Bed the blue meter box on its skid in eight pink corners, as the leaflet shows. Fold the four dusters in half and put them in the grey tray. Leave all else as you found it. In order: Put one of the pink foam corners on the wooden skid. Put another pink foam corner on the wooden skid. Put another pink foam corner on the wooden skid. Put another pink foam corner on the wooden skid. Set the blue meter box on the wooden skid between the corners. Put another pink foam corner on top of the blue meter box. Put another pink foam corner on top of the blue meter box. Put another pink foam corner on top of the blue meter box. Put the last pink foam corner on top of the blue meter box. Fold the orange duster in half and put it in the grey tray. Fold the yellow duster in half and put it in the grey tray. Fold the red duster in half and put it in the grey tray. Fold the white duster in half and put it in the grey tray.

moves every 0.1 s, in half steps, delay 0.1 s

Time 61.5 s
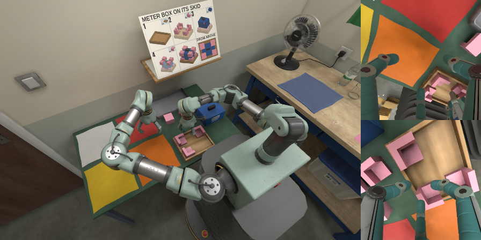C554 R515717396510599503458507409042t500471647i525514646m475514646e573669422 L459700386501600500501500600089t500553646i546474647m455474647e441648318

R520494563500464496500
R520496563502462496500
R520496563503462495500e524496514
R520496563501464494500e524490514
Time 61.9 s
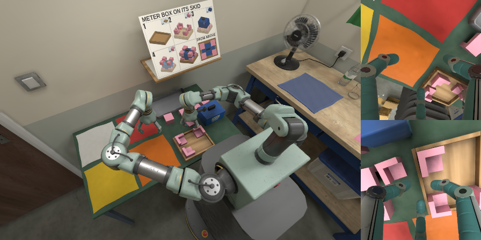C554 R518717408512599506481508402042t500471647i525514646m475514646e578670425 L459700386501600500501500600089t500553646i546474647m455474647e441648318

R521494562501466494500e522486513
R520496559500468496500e523500511
R519500556502472496500e516506508
R517508551502478496500e517514506
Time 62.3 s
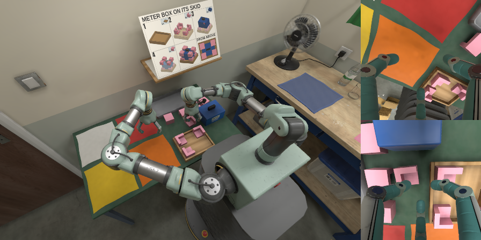C554 R522717419514599509501508400042t500471647i525514646m475514646e582668427 L459700386501600500501500600089t500553646i546474647m455474647e441648318

R516510545e517508506
R514512540501494498500e513510504
R511512532500498500500
R509510522
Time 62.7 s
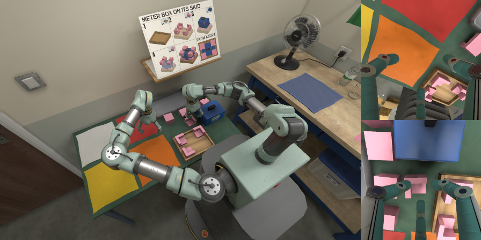C554 R524719427514598510507509401042t500471647i525514646m475514646e585669429 L459700386500600500501500600089t500553646i546474647m455474647e441648318

hold
R505500504
hold
hold
hold
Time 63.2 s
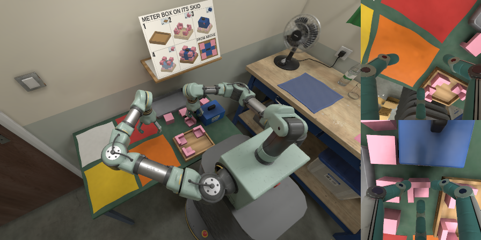C554 R524720428514598510508509401042t500471647i525514646m475514646e586670429 L459700386501600500501500600089t500553646i546474647m455474647e441648318

R504506497
R503516499
R504528500
R504534500
R504538500
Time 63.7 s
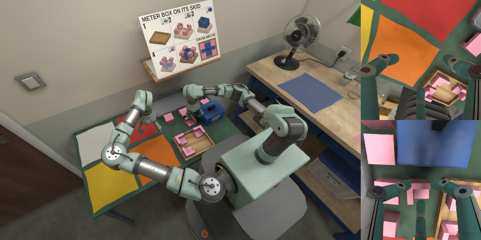C554 R524724428514598510508509401042t500471647i525514646m475514646e586674428 L459700386501600500501500600089t500553646i546474647m455474647e441648318

R504538500
R504538500
R504536500
R504528500
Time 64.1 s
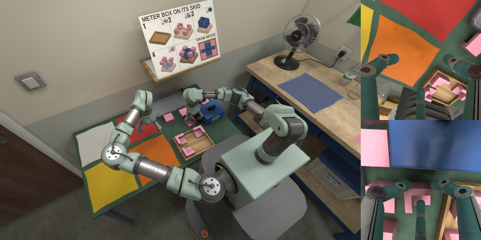C554 R525731429514598510508509401042t500471647i525514646m475514646e586680427 L459700386501600500501500600089t500553646i546474647m455474647e441648318

R503520499500498500500
hold
hold
hold
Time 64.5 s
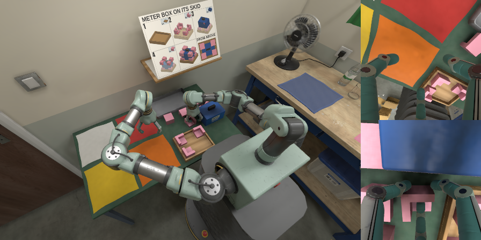C554 R525735429514598510508509401042t500471647i525514646m475514646e586683426 L459700386501600500501500600089t500553646i546474647m455474647e441648318

R503498499t500504500i497498500m503498500
Rt500505500i496498500m504498500
Rt500505500
Rt500505500i496498500m504498500
Rt500505500i496498500m504498500
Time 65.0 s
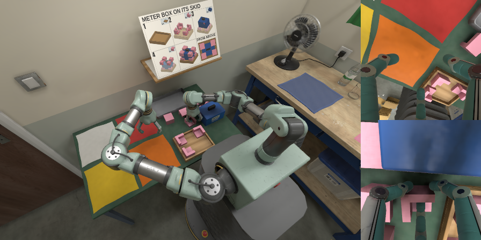C554 R525735429514598510508509401033t500477647i522512646m478512646e586683426 L459700386501600500501500600089t500553646i546474647m455474647e441648318

Rt500505500i496498500m504498500
Rt500505500i496498500m504498500
Rt500505500i496498500m504498500
Rt500501500i496498500m499500500
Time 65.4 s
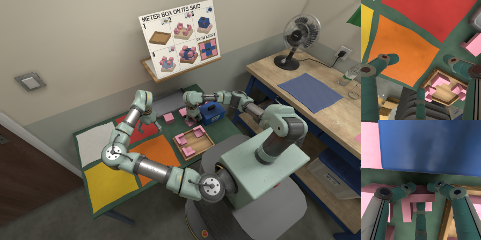C554 R525735429514598510508509401023t500482647i518510647m482511647e586683426 L459700386501600500501500600089t500553646i546474647m455474647e441648318

Rt500499500i496497500m499500500
Ri495497500
Ri495497500
Ri494498500
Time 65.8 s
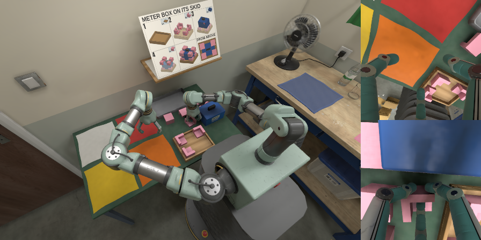C554 R525735429514598510508509401022t500482647i514507647m481511647e586683426 L459700386501600500501500600089t500553646i546474647m455474647e441648318

Ri494497499
Ri493497499
Ri493497499
Rt500504498i495498497m505498498
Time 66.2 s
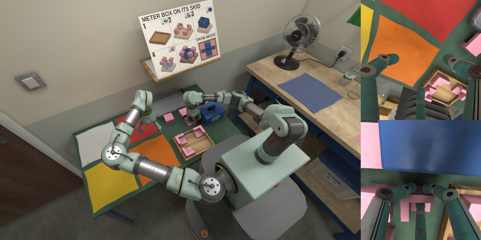C554 R525735429514598510508509401019t500482647i510505648m480511647e586683426 L459700386501600500501500600089t500553646i546474647m455474647e441648318

Rt500507497i492496495m510496496
Rt500507497i492496494m511495495
hold
hold
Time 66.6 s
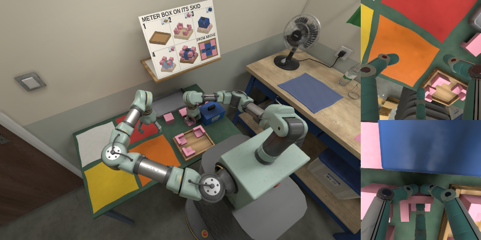C554 R525735429514598510508509401012t500487645i507501645m481510646e586683426 L459700386501600500501500600089t500553646i546474647m455474647e441648318

Ri493500497m509496497
hold
hold
R501486498
R500472496
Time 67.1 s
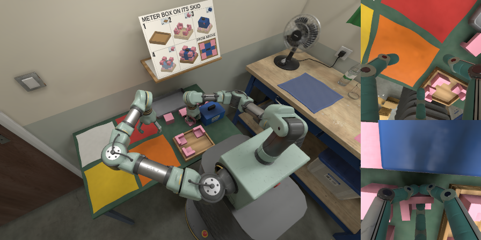C554 R525735429514598510508509401011t500487645i507500645m482510646e586683426 L459700386501600500501500600089t500553646i546474647m455474647e441648318

R498454495
R497440492
R496424489m508496496e484446506
R496416485500504500500
